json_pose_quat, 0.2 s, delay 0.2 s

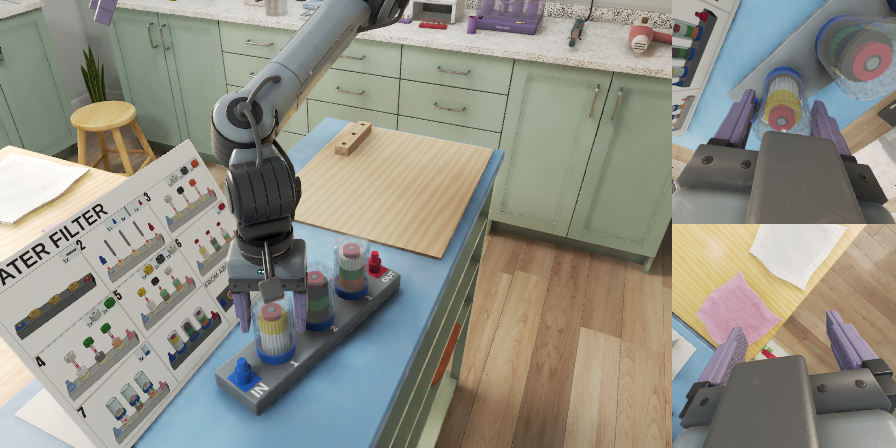R 429 -382 353, 46 -14 -88, -29 -96 1, 94. L 546 317 96, 0 0 -100, -74 67 0, 65. Base. Camera 839 780 638, -54 -61 -58, -74 67 -1
{"right": {"position": [0.429, -0.382, 0.353], "rotation": [0.039, 0.958, -0.142, 0.245], "gripper": 0.094}, "left": {"position": [0.546, 0.317, 0.096], "rotation": [0.001, 0.405, -0.914, 0.002], "gripper": 0.065}, "base": [0.000, 0.000, 0.000]}

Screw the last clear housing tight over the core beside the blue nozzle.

{"left": {"position": [0.546, 0.316, 0.097], "rotation": [0.002, 0.497, -0.868, 0.000]}}
